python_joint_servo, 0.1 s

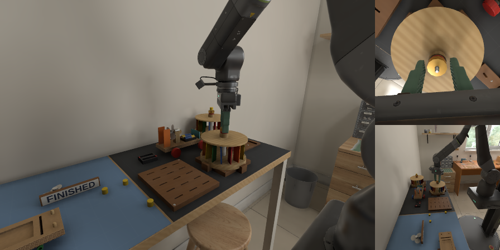R joints 10 34 95 0 51 -59, 492 -143 932, 0 0 -100, 75 -67 0, 38. Torso joints 458. Base. Camera 93 339 1117, 75 -60 -28, -63 -78 0
arm.servo_j([0.177, 0.599, 1.652, 0.002, 0.891, -1.022])
arm.gripper.move(0.038)
torso.move(0.458)
base.move(0.000, 0.000, 0.000)

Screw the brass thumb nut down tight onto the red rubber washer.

arm.servo_j([0.177, 0.598, 1.654, 0.002, 0.890, -1.051])
arm.gripper.move(0.000)
